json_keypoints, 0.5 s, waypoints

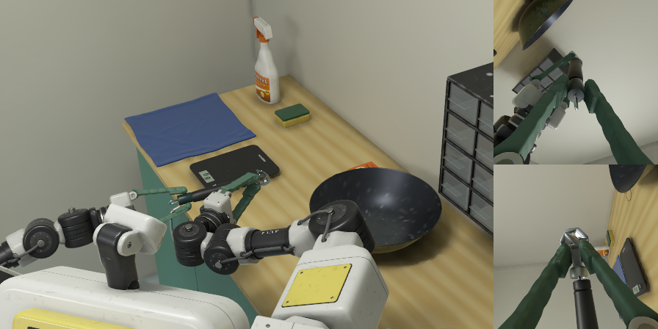R 742 -2 216, 98 -22 0, -1 -5 -100, 12. L 654 137 208, 59 -80 5, 48 40 78, 21. Camera -717 -575 1310, 77 31 -55, 33 -94 -7
{"right": {"points": [625.2, 24.6, 215.8, 742.5, -0.7, 232.0, 742.2, -2.4, 200.5]}, "left": {"points": [583.3, 233.9, 202.6, 664.3, 145.6, 224.3, 644.2, 129.0, 192.1]}}

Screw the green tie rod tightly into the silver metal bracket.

{"right": {"points": [625.2, 24.8, 216.1, 742.4, -0.8, 226.8, 742.2, -1.9, 206.3]}, "left": {"points": [583.1, 233.9, 202.3, 668.4, 149.2, 231.1, 639.6, 125.4, 184.6]}}
